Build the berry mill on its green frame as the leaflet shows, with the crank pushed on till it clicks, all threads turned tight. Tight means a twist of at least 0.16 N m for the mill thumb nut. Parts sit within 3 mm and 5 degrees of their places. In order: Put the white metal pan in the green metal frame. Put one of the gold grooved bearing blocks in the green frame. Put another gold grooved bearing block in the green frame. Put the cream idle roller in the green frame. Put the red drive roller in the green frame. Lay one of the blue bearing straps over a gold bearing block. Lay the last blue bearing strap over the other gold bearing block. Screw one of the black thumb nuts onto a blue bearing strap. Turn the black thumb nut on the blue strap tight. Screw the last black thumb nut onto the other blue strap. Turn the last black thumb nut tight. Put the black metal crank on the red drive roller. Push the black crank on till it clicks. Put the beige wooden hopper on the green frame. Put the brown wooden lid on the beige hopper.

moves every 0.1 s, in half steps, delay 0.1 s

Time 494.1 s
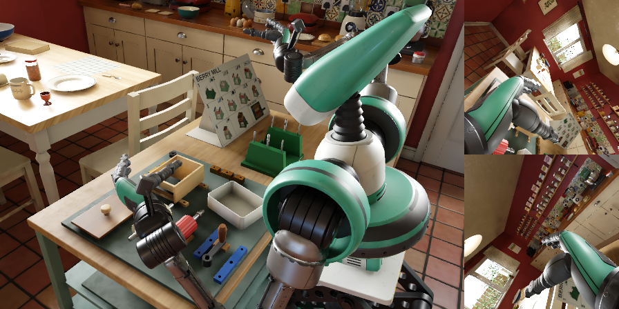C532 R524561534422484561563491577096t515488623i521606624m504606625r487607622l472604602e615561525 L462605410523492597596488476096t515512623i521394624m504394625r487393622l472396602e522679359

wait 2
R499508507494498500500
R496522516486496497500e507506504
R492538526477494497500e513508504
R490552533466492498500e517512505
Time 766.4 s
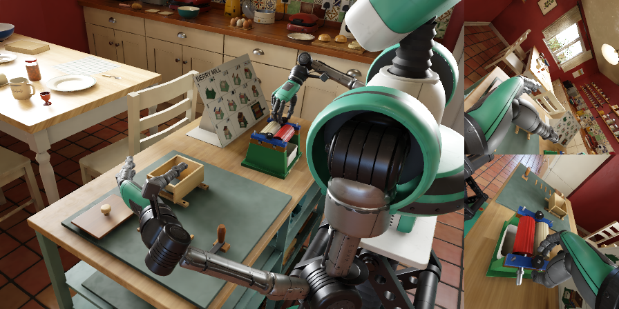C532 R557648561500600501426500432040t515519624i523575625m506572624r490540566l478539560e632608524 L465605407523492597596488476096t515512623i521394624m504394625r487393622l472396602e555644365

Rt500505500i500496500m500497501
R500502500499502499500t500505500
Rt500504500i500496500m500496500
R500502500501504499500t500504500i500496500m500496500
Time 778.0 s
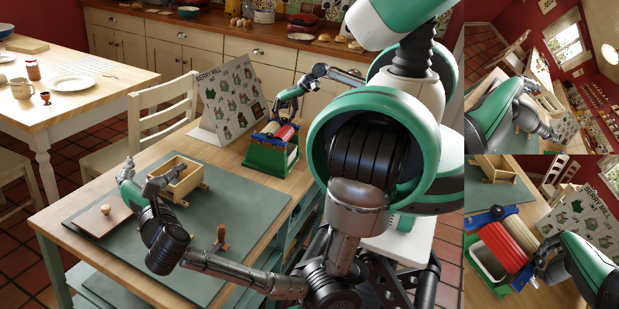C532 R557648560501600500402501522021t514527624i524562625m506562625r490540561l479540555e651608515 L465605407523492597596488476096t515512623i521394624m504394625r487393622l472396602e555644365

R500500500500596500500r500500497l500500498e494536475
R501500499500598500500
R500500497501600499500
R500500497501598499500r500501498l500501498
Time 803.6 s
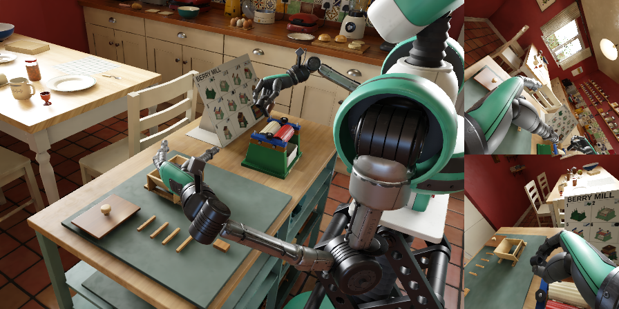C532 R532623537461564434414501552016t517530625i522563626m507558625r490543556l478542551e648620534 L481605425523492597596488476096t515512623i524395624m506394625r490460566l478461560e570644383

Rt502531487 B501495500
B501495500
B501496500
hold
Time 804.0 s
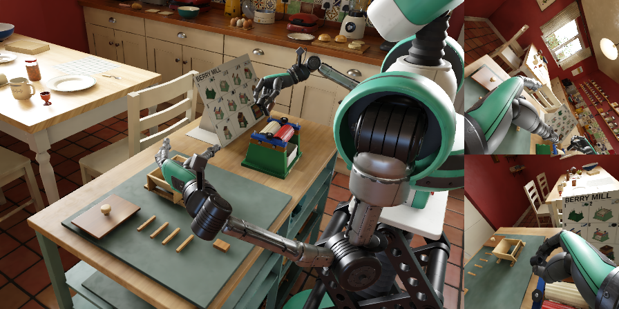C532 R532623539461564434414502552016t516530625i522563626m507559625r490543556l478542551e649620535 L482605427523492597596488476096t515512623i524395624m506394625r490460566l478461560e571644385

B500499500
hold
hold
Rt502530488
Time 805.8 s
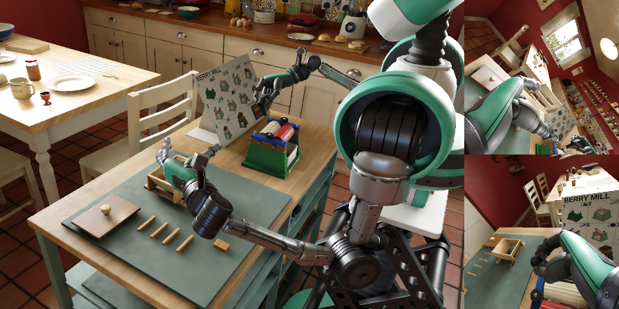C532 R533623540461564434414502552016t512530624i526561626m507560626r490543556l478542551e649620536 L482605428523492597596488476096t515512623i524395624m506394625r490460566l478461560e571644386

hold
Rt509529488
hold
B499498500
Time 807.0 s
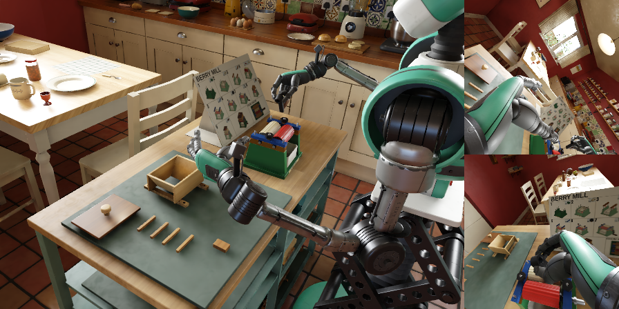C532 R551623551461564434415501552016t514530624i524562626m507560626r490543556l478542551e667620546 L500605439523492597596488476096t515512623i524395624m506394625r490460566l478461560e588644396

B493488500
hold
hold
hold
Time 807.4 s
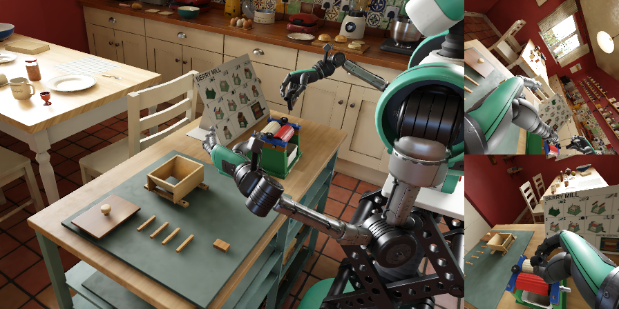C532 R557623555461563434415501552016t515530624i525562626m507560626r490543556l478542551e673620550 L506604443523492597596488476096t515512623i524395624m506394625r490460566l478461560e595644400

hold
hold
hold
Rt507530488i495480492
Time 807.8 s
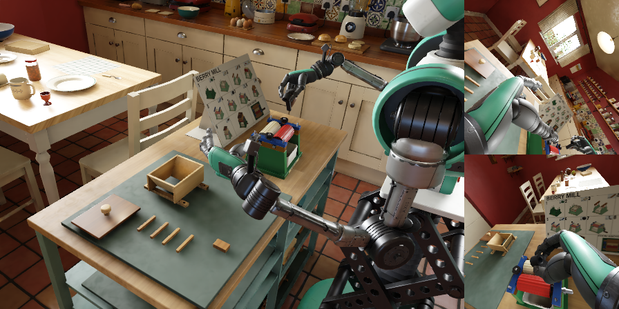C532 R556623554461564434415502552016t515530624i525562626m507560626r490543556l478542551e673620550 L505605442523492597596488476096t515512623i524395624m506394625r490460566l478461560e594644400

hold
hold
hold
hold
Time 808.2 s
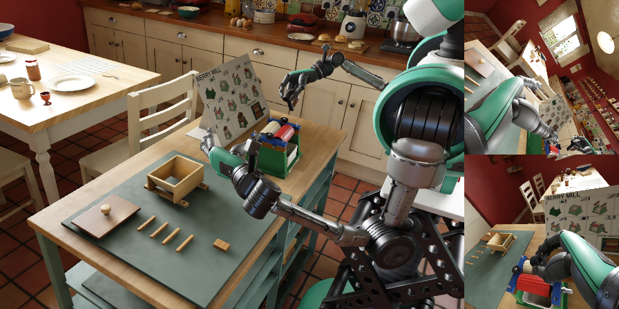C532 R556623554461564434415502552016t517529625i523563626m507558625r490543556l478542551e673620550 L505605442523492597596488476096t515512623i524395624m506394625r490460566l478461560e595644400

hold
R500496500e499506504 L500498500e494510497
Re497514509 Le489520497
Rt502531488m499491495e496520513 L500498500e484530496
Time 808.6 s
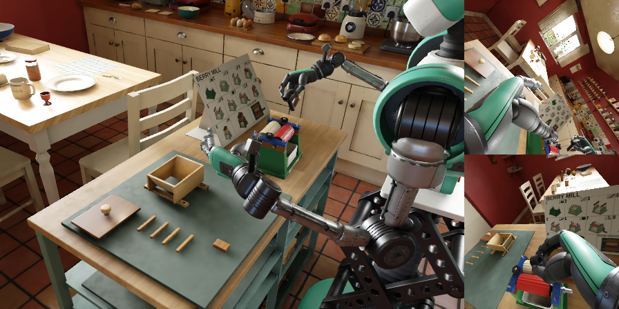C532 R557623554461564434415501552016t518529625i523563626m507558625r490543556l478542551e673620550 L505605442523492597596488476096t515512623i524395624m506394625r490460566l478461560e594645400

R500496500e495522514 Le482532496
Re493526516 Le479536493
Re492528517 Le476540493
Re493530518 Le473542493
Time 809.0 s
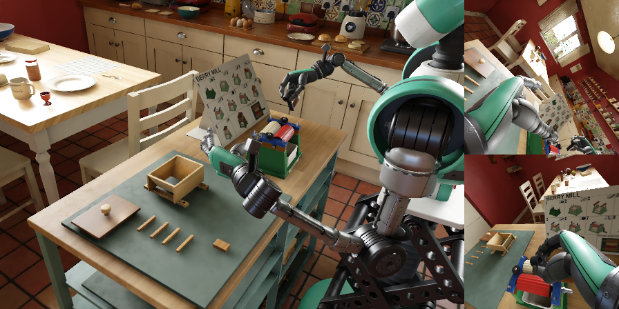C532 R556623554461564434415502552016t516529624i523563626m506558625r490543556l478542551e672625552 L505605442523492597596488476096t515512623i524395624m506394625r490460566l478461560e591651399

Re490530518 L500498497e472542492
Re490530518 Le470542490
Re490528518 L500498500e469540492
Re492524517 L500500500e473536493
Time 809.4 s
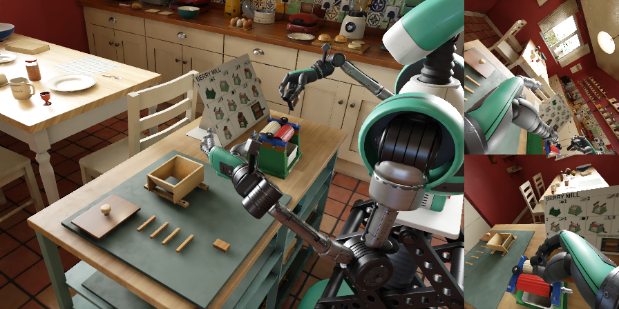C532 R556623554461564434415502552016t516529624i523563626m506558625r490543556l478542551e670631556 L505605442523492597596488476096t515512623i524395624m506394625r490460566l478461560e585660397

Re492522514 Le476530493
R500500500e493518513 Le480524495
Rt502530488i498480492e494514509 L500500500e486518497
L500502500e493510499
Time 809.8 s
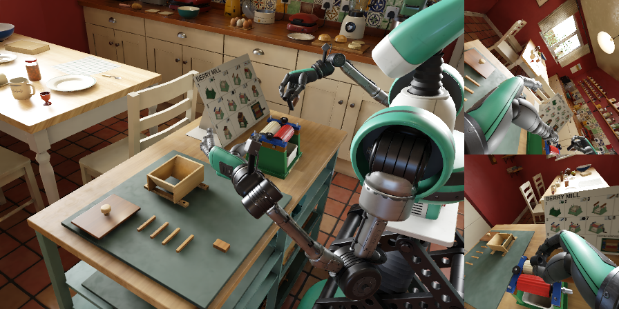C532 R556623554461564434415502552016t516529624i523563626m506558625r490543556l478542551e668637560 L505605442523492597596488476096t515512623i524395624m506394625r490460566l478461560e579667395

hold
hold
hold
hold
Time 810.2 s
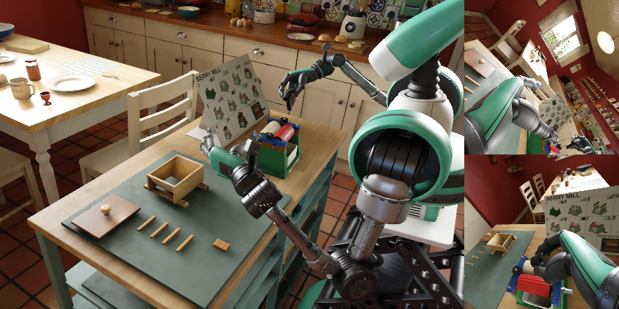C532 R557623554461564434415502552016t513530624i524562626m506560625r490543556l478542551e668637560 L505605442524492597596488476096t515512623i524395624m506394625r490460566l478461560e579668395

Rt506530488i497481493m499488494
R500504503 L500502503499500501500t500496501i500507501m500504500
R499510513499500501500 L502506513499500504500t500490501i500513501m500510500e508502494
R498520531497500503500 L503516528496502510500t500489501i500514501m500512500e515500484
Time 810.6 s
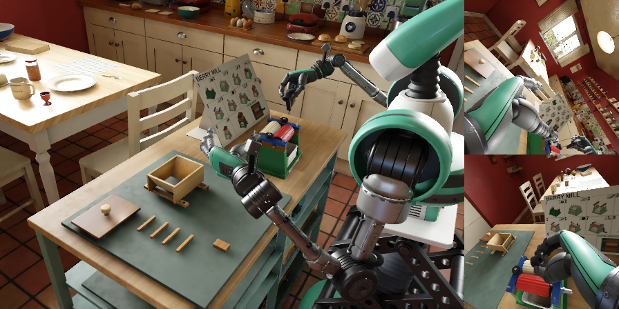C532 R556624555461564434414502552016t513530624i526561626m506560626r490543556l478542551e668637560 L505605443524492597596489476096t515510624i524399625m506396625r490460566l478461560e579668395

R496538552493500504500 L502528549493504518500t500487500i500511500m500512500e522498471
R499552569489500509500 L502540566492504526500t500488500i500511500m500512500e524494462
R507566576480500514500t507530488 L507550579490506530500t500487500i500511500m500512500e521494464
R519570572476500519500 L511554586490506533500t500487500i500511500m500512500e514498489
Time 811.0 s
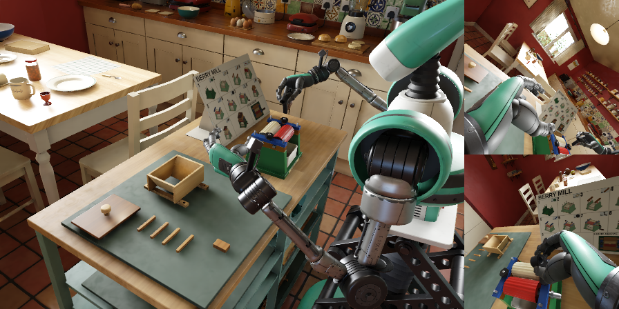C532 R556634568457555428414501552016t514530624i526561626m506560625r490543556l478542551e667643556 L506614456527502596596504473062t515492624i524417626m506414625r490460566l478461560e583667388

R536568560473500522500 L515554588489506534500t500488500i500512500m500512500
R549566548471500522500 L519554586488506535500t500490500i500512500m500512500e507500499
R557562533469500523500 L526554585488506535500t500491500i500513500m500512500e506498491
R558556523471498522500 L531556580488506535500t500491500i500513500m501512500
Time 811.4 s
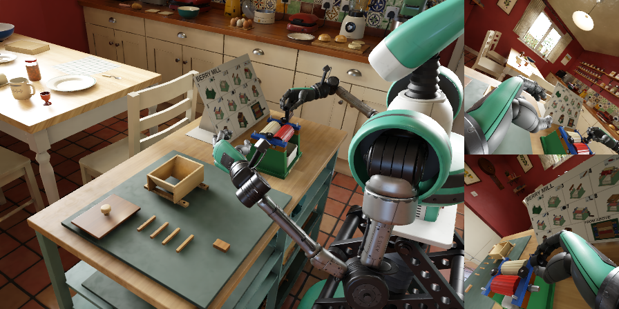C532 R564645578451535420415498552016t514530624i526562626m506559625r490543556l478542551e666650549 L509625472529516594592522468037t515480624i524430626m506427625r490460566l478461560e584667389

R555546515475498520500t508530488i495481492 L538556576489506534500t500490500i500507500m501512500
R545536511479500516500 L545556574489506534500t500490500i500505500m500505500
R528526503485500510500 L552554573489506534500t500496500m500504500e510498490
R511518491492498506500 L556554569489506534500t500496500e505496483
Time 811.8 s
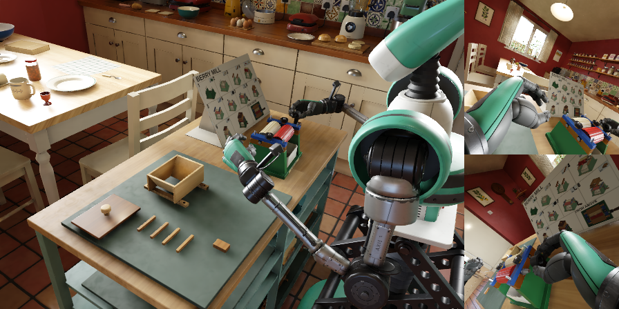C532 R574653581448513416415496552016t516529624i526562626m506559625r490543556l478542551e667656541 L518637488528531591582541461015t515469624i524440626m506439626r490460566l478461560e587667390

R493516473 L560556564486504534500t500494498i499504498m500505498r500500499e511498491
R484518462 L561552560488504533500t500499500i500500499m500501500r500499500e518502504
R484516465 L560546556490506530500t500499500i500499500e518502510
R487510476 L553542549492504526500
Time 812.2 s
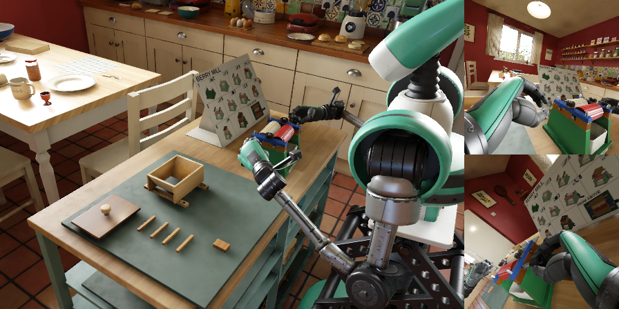C532 R573657576448510415415496552016t516529624i526562626m506558625r490543556l478542551e667658537 L530650501522545587569556454009t515465624i524442625m506442625r490460566l478461560e589667389

R493504487500500500500 L541536543495502517500
Rt505531488i495480492m499490495 L530534538497502509500
R500500500 L523530537r500501500e489502506
L517528534e482502502
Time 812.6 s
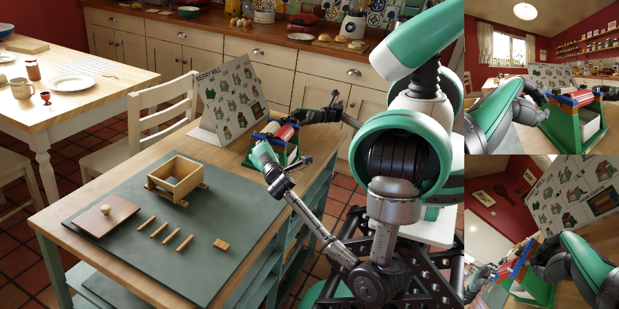C532 R571658573448510415415496552016t516529625i525562626m506558625r490543556l478542551e667659535 L538658510519550584562561450010t515466624i524441625m507441626r490459566l478461560e592668392

L513524527
L510516518
hold
hold
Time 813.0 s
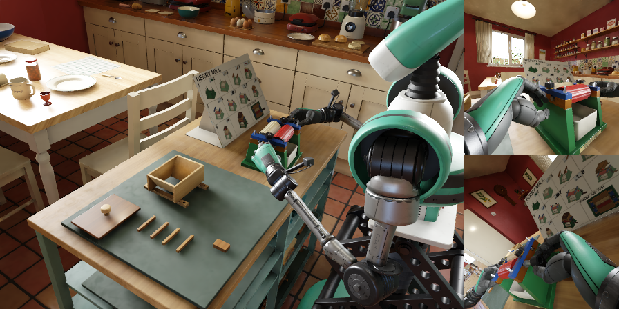C532 R571658573448510415415496552016t516529625i525562626m506558625r490543556l478542551e667659535 L541663515519550584561561450010t515466624i524441626m507441626r490460566l478461560e590668393

L500500500
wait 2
L500500500
R500498497 L501502501
R499498496503498500500 L503506503
R497498494 L504508504499500499500
R496498496506498500500 L504508504
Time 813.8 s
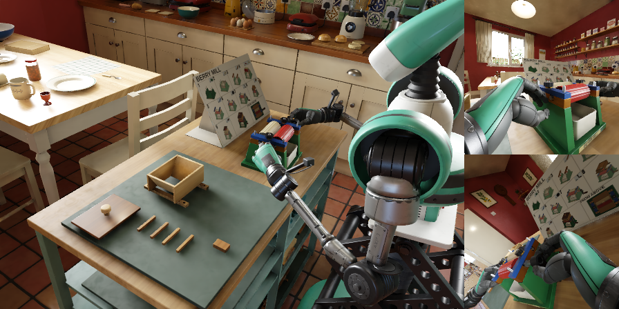C532 R571658573448511415414495551016t516529625i525562626m506558625r490543556l478542551e667659535 L541663516519550584562561450010t515466624i524441626m507441626r490460566l478461560e590668393

R497498494 L504506504
R497496494503498500500 L503504503e494498497
R497498492 L503502503e489498494
R494498492t504531488i496479492m500491496
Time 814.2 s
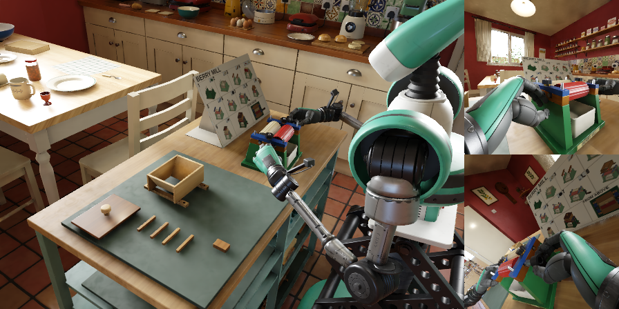C532 R571658572450513415414494550016t516529625i525562626m506558625r490543556l478542551e667659535 L542665517519551584562560450010t515466624i524441625m507441626r490460566l478461560e590668393

R494500489
R493498485
R493500482
R493498485
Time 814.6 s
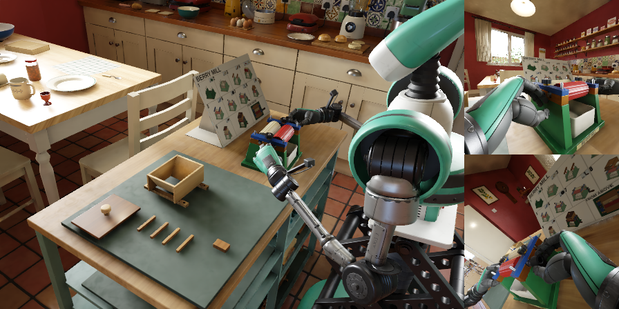C532 R569658570450513415414494550016t515530624i525562626m506559625r490543556l478542551e667660534 L542665517519551584562560450010t515466624i524441625m507441626r490460566l478461560e589668393

R494498489
hold
hold
L501500499
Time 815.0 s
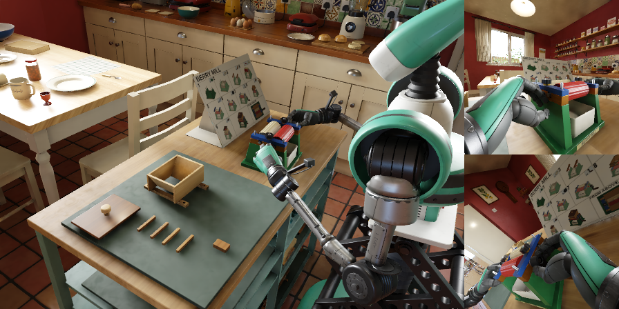C532 R568658567450513415414494550016t515530624i525562626m506559625r490543556l478542551e667660533 L542665517519551584562560450010t515466624i524441625m507441626r490460566l478461560e589668393

hold
Rt504519494i497487495m500494497
Rt501503499i499498499m500499499
R500500500t500499500i500501500m500501500
Rt500499500i500501500m500502500
Rt500499500i500502500m500502500
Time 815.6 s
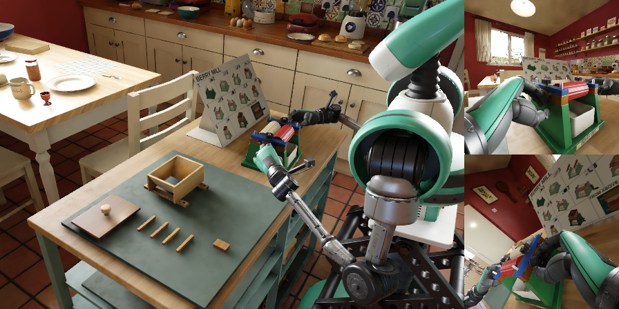C532 R568658567450513415414494550019t515528625i525563626m506560625r490543556l478542551e667660533 L543665517519551584562560450010t515466624i524441625m507441626r490460566l478461560e589668393

Rt500498500i500502500m500503500
Rt500494500i500507500m500508500r500498502l500499502
Rt500492500i499509500m500510500r500499504l500499503
Rt500496500i499506500r500498507l501497504
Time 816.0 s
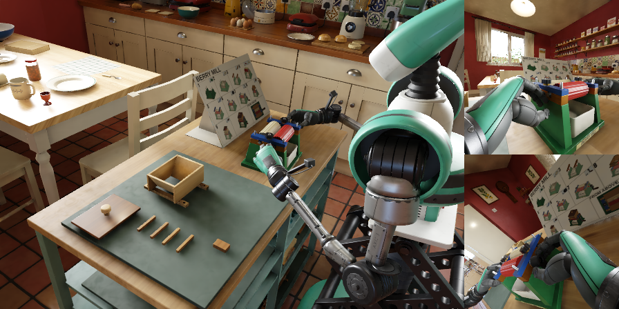C532 R568658567450513415414494550025t515525625i525566626m506564625r490543556l478541551e667660533 L543665517519551584562560450010t515466624i524441625m507441626r490460566l478461560e589668393

Rl501499505
Rr500500504
Rr500500502l500500503
Rr500500502
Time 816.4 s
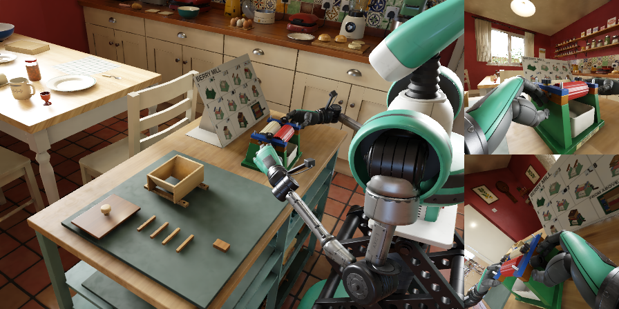C532 R568658567450513415414494550036t515521625i524572626m506572625r490541563l479539557e667660533 L543665517519551584562560450010t515466624i524441625m507441626r490460566l478461560e589668393

R501500504l500500502
R504500510
R507498513r500499501
R509498517
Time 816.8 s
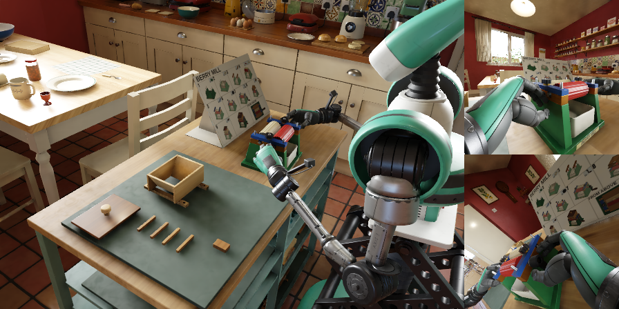C532 R569658568450513415414494550036t515521625i524572626m506572625r490541565l478539559e667660533 L543665517519551584562560450010t515466624i524441625m507441626r490460566l478461560e589668393

R509496520496496496500r500499501
R509494520494492492500
R507494518494494492500
R504494513496496496500
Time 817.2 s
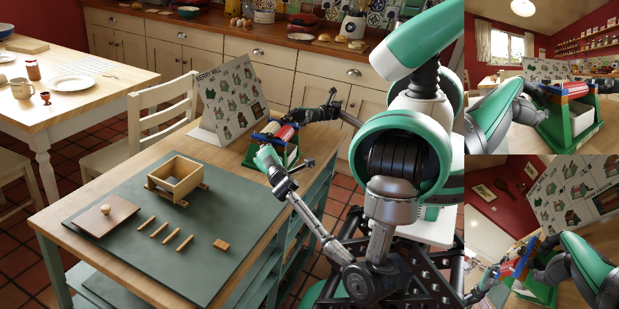C532 R571657572453513413412498547036t515521625i524572626m506572625r490540566l478539559e666658537 L543665517519551584562560450010t515466624i524441625m507441626r490460566l478461560e589668393

R503498506497498497500
hold
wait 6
Rt500506500i499493500m500495500
R499500499
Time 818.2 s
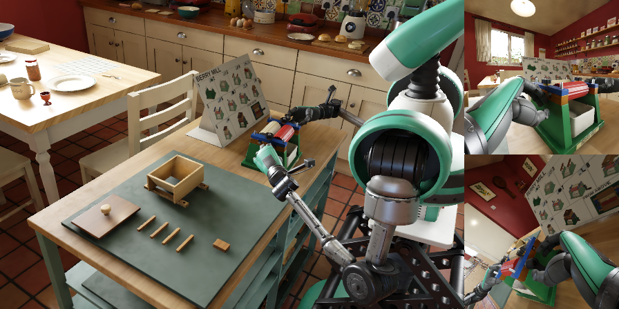C532 R571657573454512412411501546036t515521625i524572626m506572625r490540566l478539559e666657539 L543665517519551584562560450010t515466624i524441625m507441626r490460566l478461560e589668393

Rt500506500i500492500m500495500
Rt500505500i500492499m500495500
Rt500505500i500493499m500495500
Rt500505500i500493500m500495500
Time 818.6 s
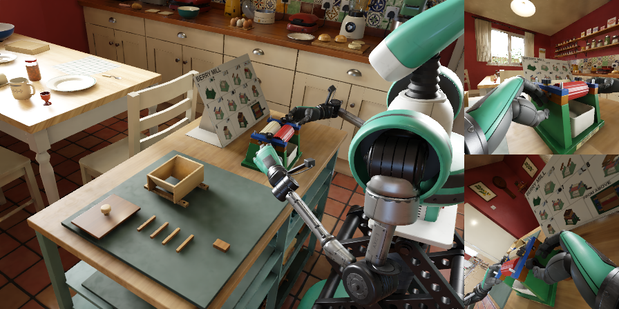C532 R571657573454512412411501546022t515528625i524563626m506566625r490540566l478539559e666657539 L543665517519551584562560450010t515466624i524441625m507441626r490460566l478461560e589668393

Rt500505500i500495500m500495500
Rt500505500i500495500m500495500
Rt500505500i500494500m500494500
R500500500499500499500t500506500i500495500m500494500
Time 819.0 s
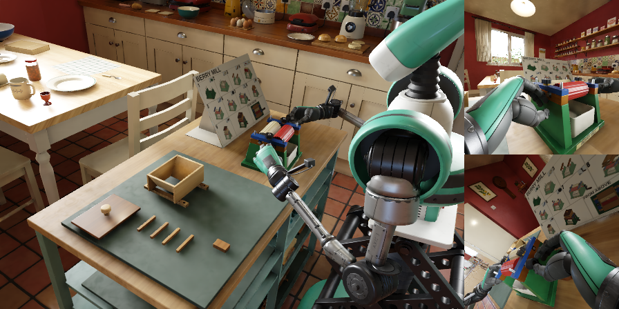C532 R571657573454512412411501546009t515534625i524556626m506560626r490540566l478539559e666657539 L543665517519551584562560450010t515466624i524441625m507441626r490460566l478461560e589668393

Rt500506500m500494500
R501500499500500500500t500506500m500495500
Rt500504499i499497499m500498499
R500498500t501512495i498493497m499494496r500501498l501500499
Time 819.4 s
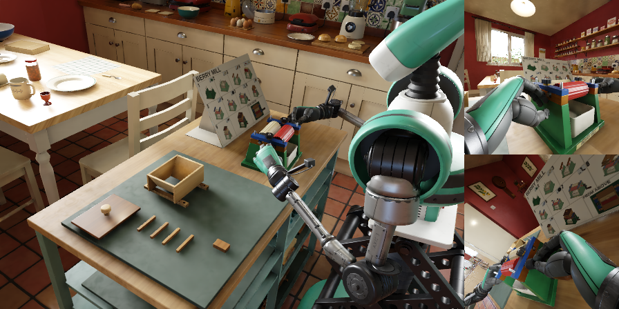C532 R571657573454512412411501546000t515541625i524551626m506552626r490540566l478539559e666657539 L543665517519551584562560450010t515466624i524441625m507441626r490460566l478461560e589668393

R497498497t502521491i497490496m499490495r500500497l501500497
R496498493t502514494i498493497m500493497r500500497
R496500490t501504499i500498499m500499500r500500497l501500497
R496500490t501502500r500500497l500500498
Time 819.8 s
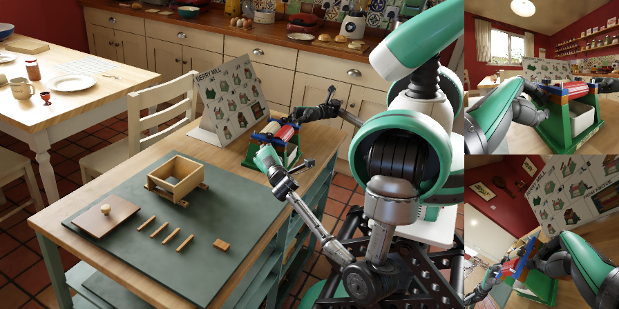C532 R570656572454512412411501546000t515543624i523550625m506550625r490540563l479540557e666658538 L543665517519551584562560450010t515466624i524441625m507441626r490460566l478461560e589668393

R496500490t501502499i500499500m499500500r500500497l500500498
R497500492r500501498l500501498
Rl500501499
R497500494
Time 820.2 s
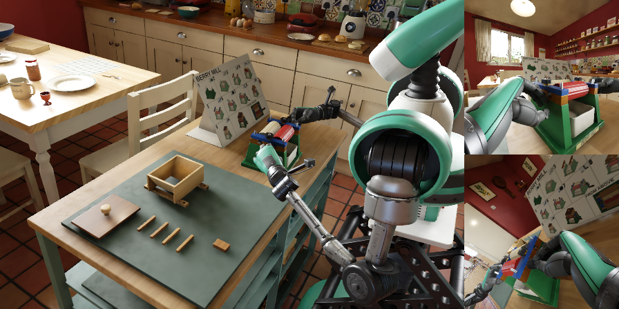C532 R570657571454512412411501546000t515542624i524550625m506551625r490540560l479540554e666658538 L543665517519551584562560450010t515466624i524441625m507441626r490460566l478461560e589668393

Rl500500501
Rm501499499r500501501
hold
R496500490
R494500486
R493500482 L500498503
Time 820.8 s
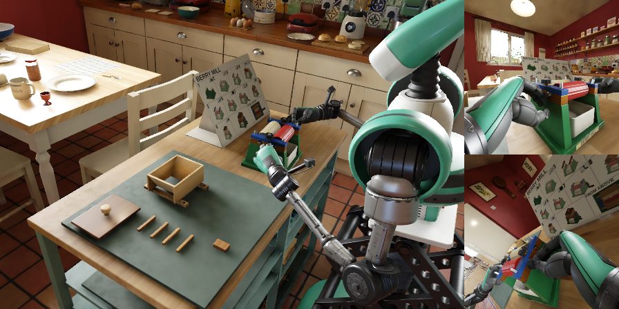C532 R570657571454511412412501547000t515541624i524549625m507551624r490542561l478540555e666658538 L543665517519551584562560449010t515466624i524441625m507441626r490460566l478461560e589668393

R490500479503498500500
R490500476 L503500503
R490500473t501504499 L504500504500502500500
R488500472t501504499 Li501496501
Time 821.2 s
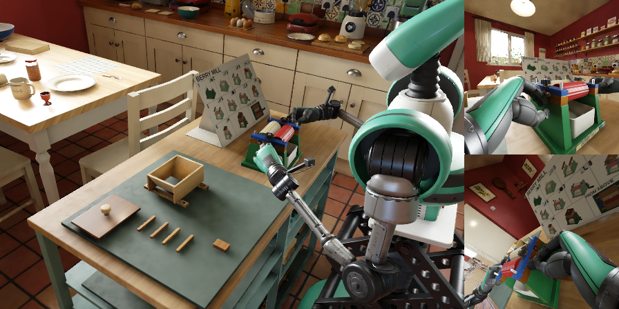C532 R569656571453512412412501547000t514541624i523547625m507551624r490542561l478540555e666658537 L543665518519551584562560450009t515466624i523443625m507441626r490460566l478461560e589668393

R487502470
Ri501503501 L506502503i501494502
Rt501504498 Li502493502
hold
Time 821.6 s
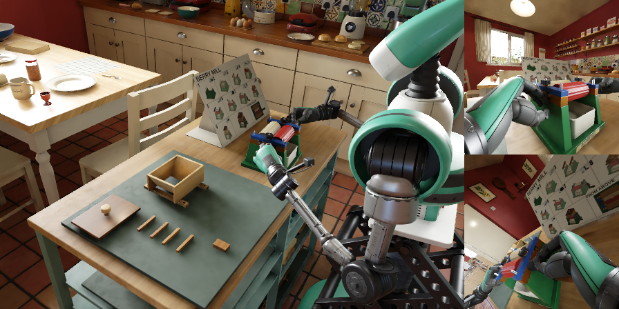C532 R569656570453511412412501547000t514540624i523546624m507550624r490542561l478540555e666658537 L542665518519551584562560450008t515466624i523444624m507441626r490460566l478461560e589668393

Ri502504501 Li502492503
R491502475i502505501 Li503491503
Rt501504499
Li503490503
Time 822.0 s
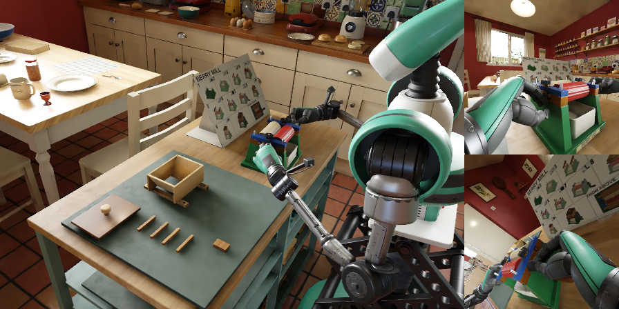C532 R569656570453511412412501547000t514540624i523546623m506550624r490542561l478540555e666658537 L542665517519551584562560450008t515466624i523444624m507441626r490460566l478461560e589668393

Rt501503499 Li503489504
R491502477 L509500508i503488504
R490502473 L510500510i503487504e499502507
Rt500503499 L511502511i503486504e496502507
Ri502506503 Li504484504e499502507
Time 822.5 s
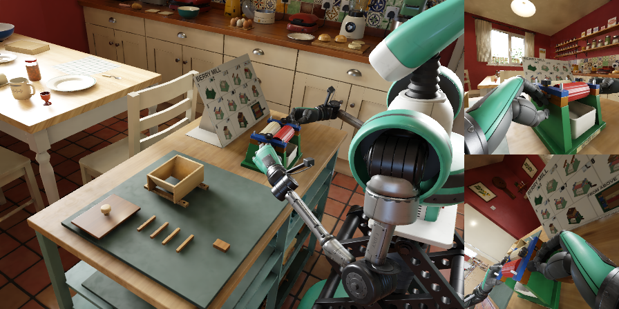C532 R569656570453512412412501547000t513539624i523545622m506550624r490542561l478540555e666658537 L542665517519551584562560450008t515466624i523446624m507441626r490460566l478461560e589668393

Li504483504
Rt501503499 Li505482504
Ri503507503 Li505481504
R496502482t501500499i504510503m500502500r500499500 L509502506i505480504
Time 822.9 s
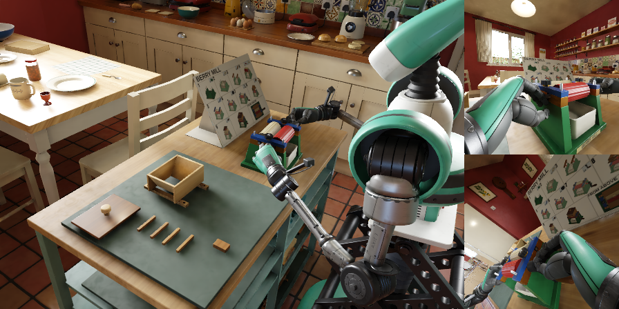C532 R569656569453512412412501547000t513539623i523545622m506550624r490542561l478540555e666659537 L542665517519551584562560450008t515466624i523445624m507441626r490460566l478461560e588668392

R503502489500498500500t500491500i504518504m500511501r499500502l501499502 L503502494497504500500i505479504
R507502496500500500500t500482500i504526504m501519501r499500503l501498503 L500500492497504500500
R509500503501502499500t500481501i503525503m500519501r500501503 L499498496i504483503
R506500506t501487501i502524502r500500502l500500502
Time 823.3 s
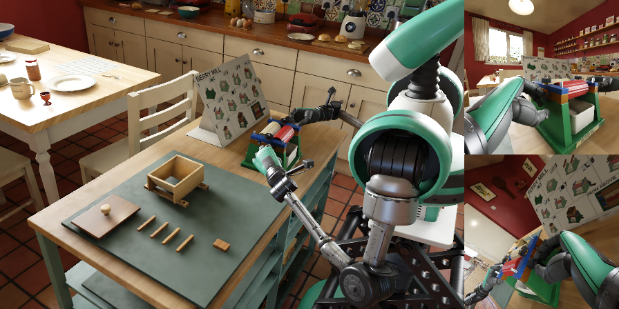C532 R570656569454511412412501547020t513528623i526562626m507564625r490541563l479539557e667659536 L542665515520552583561560448013t515466624i525435627m507441626r490460566l478461560e587668390

Ri498508499r500500502l500500502 Li502492501
Rt501499500i498501499 Li501496500
Rt501501500i498497500r500499501 Li501498500
R501500501r500499501 Li500499500
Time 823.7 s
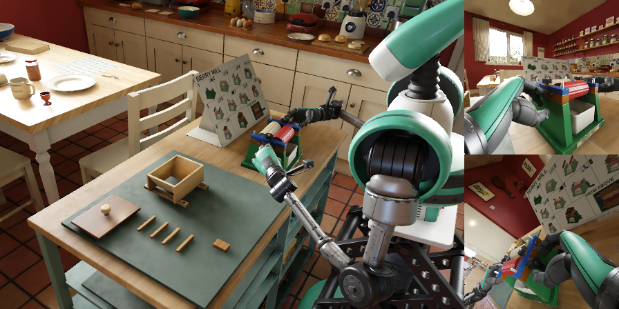C532 R570657570453512412412501547038t514520624i525574625m507572625r490541565l479539559e667658536 L542665515520552583561560448015t515466624i526431627m507441626r490460566l478461560e586667390

Li500501500
R497500494 Li499502499
R493502485t501501500i499499499 Li499504499
R490502479 Li499505499
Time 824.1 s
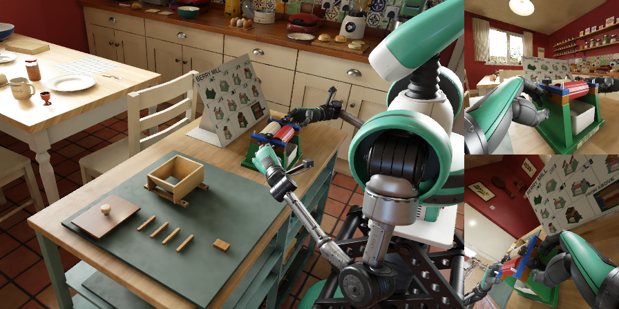C532 R570657569453512412412501547037t515521624i524573626m507572625r490540566l479539560e667658536 L542665515520552583561560448014t515466624i525433627m507441626r490460566l478461560e586667390

R490500482i500499500 Li499505499
R493498487 Li499505499
R496500490
R497500494
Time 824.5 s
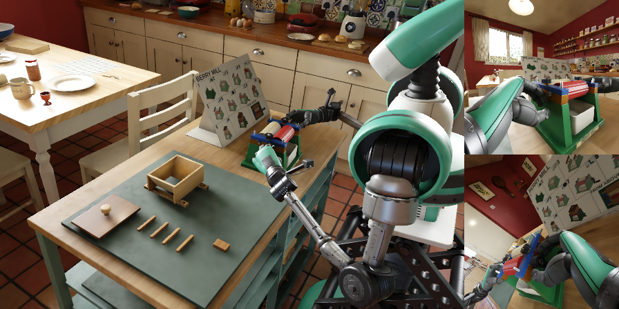C532 R568657566453512412412501547035t515521624i524572626m507572625r490540566l479539560e668659535 L542665515521552583561560448011t515466624i524439626m507441626r490460566l478461560e586668390

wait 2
Ri500499500
Rt500504500i500494500m500495500
hold
Rt500504500i500494500m500495500
